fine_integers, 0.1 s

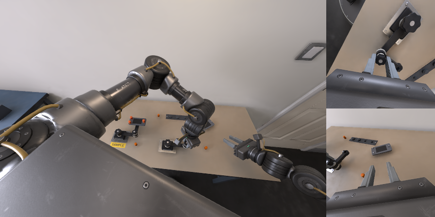R 498 -198 112, 53 62 -57, 77 -64 1, 34. L 387 7 87, -1 -1 -100, 70 71 -1, 28. Head 25 52. Camera 118 32 701, 56 27 -78, 43 -90 0
49791,-19822,11151,-22549,-10592,-11793,3350,38726,733,8685,-11928,-28977,144,2766,4402,8996

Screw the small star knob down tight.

49804,-19794,11151,-22551,-10595,-11790,3350,38736,709,8672,-15954,-26954,123,2166,4398,8997
